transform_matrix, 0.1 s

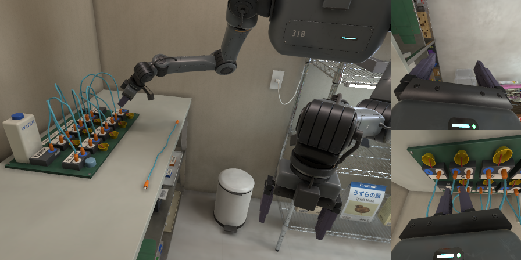R 7 -759 145, -6 -62 -78, 96 19 -22, 21. L 534 -30 226, 0 0 -100, 0 100 0, 94. Base. Camera 905 -124 590, -84 -25 -48, -32 95 6
right matrix: -0.283 0.957 -0.059 0.007 0.765 0.188 -0.617 -0.759 -0.579 -0.220 -0.785 0.145; gripper: 0.021
left matrix: -1.000 0.000 -0.001 0.534 0.000 1.000 0.000 -0.030 0.001 0.000 -1.000 0.226; gripper: 0.094
base: 0.000 0.000 0.000

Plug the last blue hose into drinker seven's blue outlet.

right matrix: -0.546 0.836 -0.060 -0.022 0.745 0.451 -0.492 -0.717 -0.384 -0.313 -0.869 0.132
left matrix: -1.000 0.000 0.000 0.534 0.000 1.000 0.000 -0.031 0.000 0.000 -1.000 0.226
